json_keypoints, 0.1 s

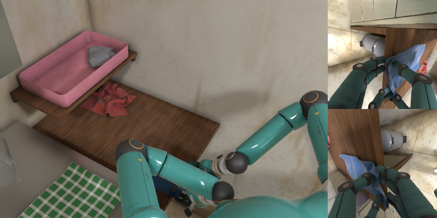R 443 -4 827, 46 45 -77, -61 -47 -64, 0, tips 0 -20 144, 12 -6 144, -12 -7 144. L 379 58 815, 55 35 -76, 57 51 65, 15, tips 0 32 146, 12 1 146, -12 0 146. Base. Camera -221 311 1848, 70 -22 -68, -28 -96 2
{"right": {"points": [387.8, -57.8, 918.5, 448.9, 1.0, 832.9, 436.7, -8.4, 820.1], "thumb": [0.0, -20.3, 144.0], "index": [11.5, -5.7, 143.9], "middle": [-11.5, -6.6, 143.6]}, "left": {"points": [313.2, 15.8, 905.9, 388.7, 66.9, 826.0, 369.0, 49.2, 803.6], "thumb": [0.0, 32.3, 145.6], "index": [11.5, 0.6, 146.0], "middle": [-11.5, 0.4, 145.9]}, "base": [0.0, 0.0, 0.000]}

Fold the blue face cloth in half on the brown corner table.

{"right": {"points": [388.0, -57.7, 918.5, 449.0, 1.1, 833.0, 436.9, -8.4, 820.2], "thumb": [0.0, -10.0, 140.1], "index": [11.5, -11.4, 140.9], "middle": [-11.5, -11.6, 141.0]}, "left": {"points": [313.4, 16.0, 907.1, 384.5, 63.2, 822.2, 373.2, 52.9, 809.3], "thumb": [0.0, 19.3, 142.6], "index": [11.5, 7.6, 142.9], "middle": [-11.5, 7.4, 142.9]}}
